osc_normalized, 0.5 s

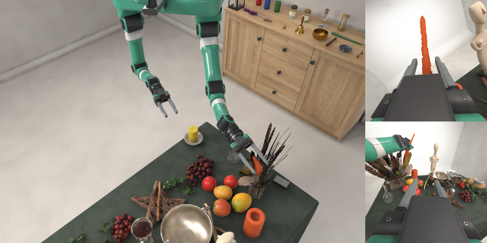R 343 89 304, 76 64 -7, 64 -77 0, 43. L 620 525 385, 76 65 -2, 58 -70 -42, 48. Base. Camera 1288 446 1306, -65 -21 -73, -26 97 -4

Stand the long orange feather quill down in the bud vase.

[0.000, 0.000, 0.000, 0.000, 0.000, 0.000, -0.08, 0.000, 0.000, 0.000, 0.000, 0.000, 0.000, 0.50, 0.000, 0.000, 0.000]
